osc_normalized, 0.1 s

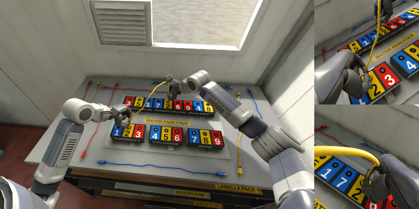R 639 -3 872, -6 34 -94, 99 17 0, 0, tips 18 39 106, 19 53 108, 7 45 63, -10 43 56, -22 42 51. L 459 166 872, -7 -33 -94, -98 18 0, 0, tips 18 -39 105, 19 -53 108, 7 -45 62, -10 -43 56, -22 -42 51. Base. Camera 115 9 1386, 68 6 -74, 9 -100 0

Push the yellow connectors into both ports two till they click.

[-0.001, 0.001, -0.012, 0.000, 0.000, 0.000, 1.00, -0.004, -0.022, 0.024, -0.004, 0.018, 0.020, 0.000, 0.006, -0.006, 0.002, 0.007, -0.004, 0.000, 0.000, 0.000, -0.005, 0.001, -0.012, 0.000, 0.000, 0.000, 1.00, -0.004, 0.022, 0.021, -0.006, -0.018, 0.021, 0.000, -0.003, -0.009, 0.001, -0.005, -0.008, -0.003, -0.006, -0.007, 0.000, 0.000, 0.000]
